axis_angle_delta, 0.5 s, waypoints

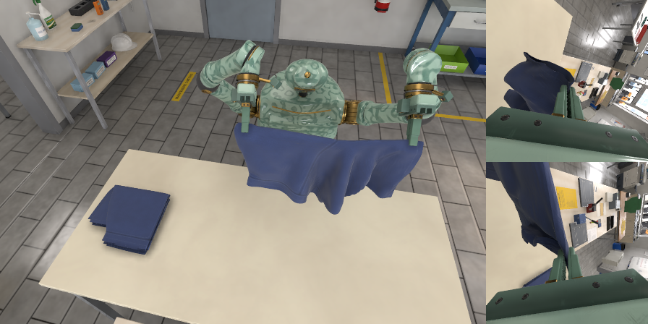R 571 -191 537, 71 2 -70, 70 1 71, 6. L 574 276 537, 70 -1 -71, 71 0 70, 3. Base. Camera 1198 -98 1106, -65 -11 -75, -13 99 -3

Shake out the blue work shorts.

right position: 0.1 -0.3 0.1; rotation: -0.21 -0.26 -0.94 0.7; gripper: 0.4
left position: 0.1 0.4 0.1; rotation: 0.49 -0.25 0.84 0.8; gripper: 0.0
